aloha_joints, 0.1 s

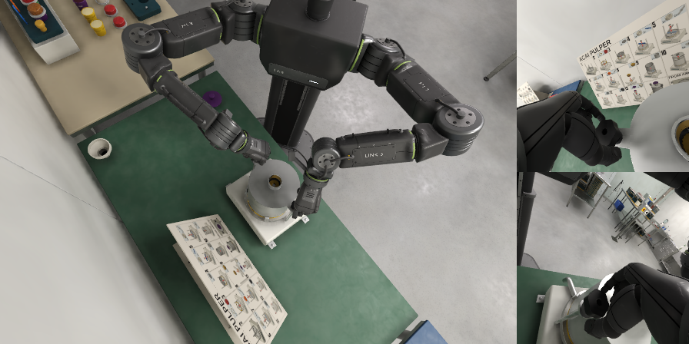R joints 104 41 -104 111 125 -55 -50, 408 -47 1028, 0 -2 -100, -32 95 -2, 28, tips 13 11 104, 13 67 106, 5 37 62, -8 34 55, -18 33 48. L joints 114 39 -116 116 64 -65 87, 523 113 1029, -1 -1 -100, -100 -2 1, 27, tips 13 -12 105, 13 -67 105, 5 -36 60, -8 -34 52, -18 -33 48. Torso joints 736. Base. Camera 775 11 1844, -36 -4 -93, -30 95 7
[1.986, 0.679, -2.025, 2.032, 1.115, -1.141, 1.516, 0.34, 0.013, -0.012, 0.105, 0.013, -0.067, 0.105, 0.005, -0.036, 0.060, -0.008, -0.034, 0.052, -0.018, -0.033, 0.048, 1.807, 0.712, -1.821, 1.943, 2.179, -0.967, -0.874, 0.35, 0.013, 0.011, 0.104, 0.013, 0.067, 0.106, 0.005, 0.037, 0.062, -0.008, 0.034, 0.055, -0.018, 0.033, 0.048, 0.736, 0.000, 0.000, 0.000]

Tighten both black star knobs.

[1.984, 0.635, -2.019, 2.026, 1.110, -1.243, 1.655, 0.34, 0.013, -0.012, 0.105, 0.013, -0.067, 0.105, 0.005, -0.037, 0.062, -0.008, -0.034, 0.054, -0.018, -0.033, 0.049, 1.730, 0.604, -1.742, 1.776, 2.308, -1.249, -1.299, 0.34, 0.012, 0.012, 0.104, 0.013, 0.067, 0.106, 0.005, 0.037, 0.062, -0.008, 0.034, 0.055, -0.018, 0.033, 0.048, 0.736, 0.000, 0.000, 0.000]
